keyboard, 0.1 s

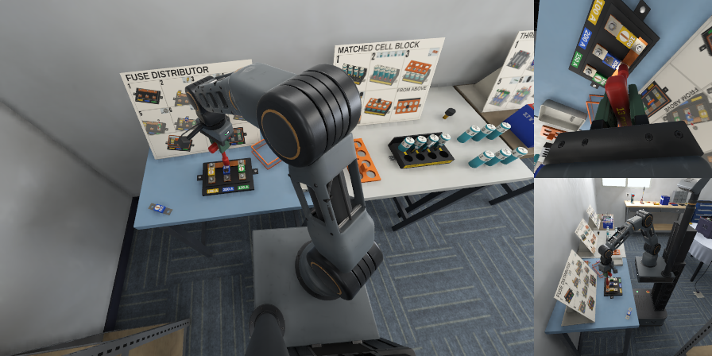R -150 513 420, 1 100 -1, -80 1 59, 20. Base. Head -4 60. Camera 649, 0 87 50, 100 0 0

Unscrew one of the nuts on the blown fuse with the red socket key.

> r3 q1 x18
